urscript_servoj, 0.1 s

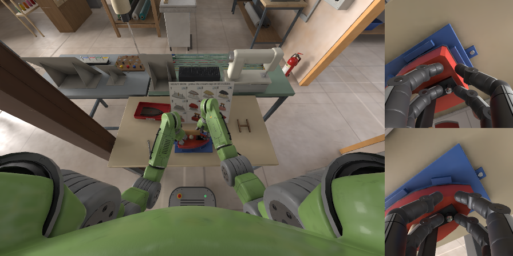R joints -15 -8 55 52 137 130 -89, 472 -71 89, -10 5 -99, -53 -85 1, 15, tips 18 -15 146, 18 16 147, -18 15 147, -18 -16 146. L joints -17 -9 24 96 134 131 28, 441 82 89, 10 -6 -99, 52 85 0, 15, tips 18 15 147, 18 -16 146, -18 -16 146, -18 15 147. Torso joints 848. Base. Head 0 60. Camera 99 0 827, 50 0 -87, 0 -100 0
servoj([-0.2668, -0.1423, 0.9576, 0.9093, 2.3989, 2.2717, -1.5518]) # right
rq_move(225) # right
set_thumb([0.018, -0.015, 0.146]) # right
set_index([0.018, 0.016, 0.147]) # right
set_middle([-0.018, 0.015, 0.147]) # right
set_ring([-0.018, -0.016, 0.146]) # right
servoj([-0.2927, -0.1651, 0.4264, 1.6716, 2.3347, 2.2908, 0.4849]) # left
rq_move(225) # left
set_thumb([0.018, 0.015, 0.147]) # left
set_index([0.018, -0.016, 0.146]) # left
set_middle([-0.018, -0.016, 0.146]) # left
set_ring([-0.018, 0.015, 0.147]) # left
set_torso([0.848])
set_base([0.000, 0.000, 0.0000])
set_head([0.0007, 1.0494])

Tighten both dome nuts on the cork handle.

servoj([-0.2623, -0.1467, 0.9519, 0.9194, 2.4145, 2.2570, -1.5517]) # right
set_middle([-0.018, 0.016, 0.146]) # right
servoj([-0.2930, -0.1624, 0.4248, 1.6684, 2.3368, 2.2896, 0.4896]) # left
rq_move(224) # left
set_index([0.018, -0.016, 0.147]) # left
set_middle([-0.018, -0.015, 0.146]) # left
set_head([0.0011, 1.0471])
